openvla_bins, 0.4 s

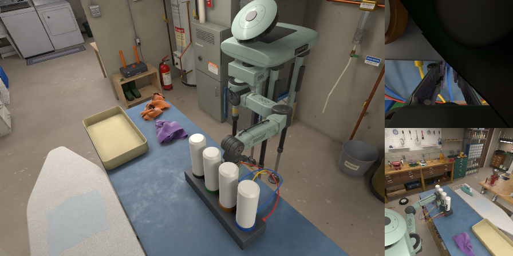R 179 259 1049, 9 77 63, -56 -49 67, 13. Base. Camera 922, -9 -77 -64

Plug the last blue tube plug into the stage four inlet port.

128 128 128 128 128 128 60 128 128 128
